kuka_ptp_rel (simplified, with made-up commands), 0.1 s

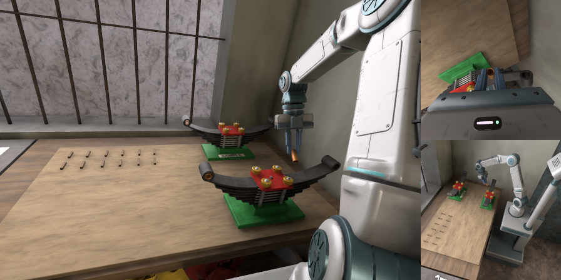R joints 34 28 18 99 -19 75 13, 460 -194 168, -35 -7 -93, -33 -92 19, 17. Torso joints 495. Base. Camera -32 256 462, 86 -27 -44, -25 -96 11

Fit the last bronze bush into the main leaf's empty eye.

PTP_REL {A1 -0.05, A2 1.54, A3 -0.38, A4 -2.34, A5 -1.79, A6 3.28, A7 -3.20}
GRIP(7.7)
